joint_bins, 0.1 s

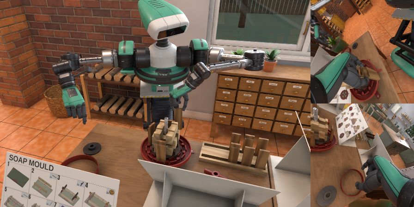R joints 97 83 -73 101 101 -69 -12, 506 -368 1052, 1 0 -100, 86 51 1, 28, tips 15 17 124, 15 77 125, 6 43 74, -10 40 66, -21 39 60. L joints 110 56 -93 123 115 -60 -36, 373 56 1003, 8 2 -100, 15 99 3, 21, tips 15 -21 124, 15 -70 125, 7 -45 63, -10 -43 56, -22 -42 51. Torso joints 232. Base. Camera 1321 -72 1598, -86 2 -51, 3 100 -2

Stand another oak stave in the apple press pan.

128 128 128 128 128 128 128 75 128 128 128 128 128 128 128 128 128 128 128 128 128 128 128 135 115 123 136 95 136 176 16 128 128 128 128 128 128 128 128 128 128 128 128 128 128 128 127 128 128 128
